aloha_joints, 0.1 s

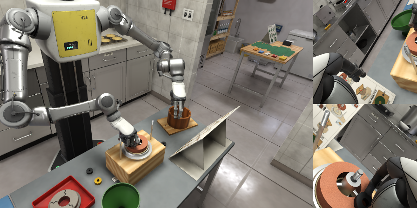R joints 34 30 -65 107 7 -74 67, 587 -44 171, 5 1 -100, 98 21 5, 16, tips 16 28 122, 18 74 123, 7 47 73, -11 44 64. L joints 30 53 -38 115 49 -63 19, 618 239 264, 0 0 -100, -82 57 0, 104, tips 9 10 133, 26 -113 135, 7 -113 135, -11 -43 72. Torso joints 889. Base. Camera 1096 -489 865, -53 64 -56, 72 68 10
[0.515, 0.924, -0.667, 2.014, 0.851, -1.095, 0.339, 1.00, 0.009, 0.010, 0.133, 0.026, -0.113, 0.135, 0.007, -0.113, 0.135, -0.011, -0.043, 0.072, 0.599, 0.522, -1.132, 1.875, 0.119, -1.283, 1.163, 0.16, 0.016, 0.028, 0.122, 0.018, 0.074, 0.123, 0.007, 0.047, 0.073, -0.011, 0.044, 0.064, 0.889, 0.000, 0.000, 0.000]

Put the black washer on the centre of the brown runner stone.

[0.515, 0.924, -0.667, 2.014, 0.851, -1.095, 0.339, 1.00, 0.008, 0.011, 0.133, 0.026, -0.113, 0.135, 0.007, -0.113, 0.135, -0.011, -0.043, 0.072, 0.608, 0.526, -1.123, 1.896, 0.133, -1.305, 1.158, 0.01, 0.016, 0.034, 0.120, 0.019, 0.066, 0.121, 0.007, 0.047, 0.071, -0.011, 0.045, 0.062, 0.888, 0.000, 0.000, 0.000]
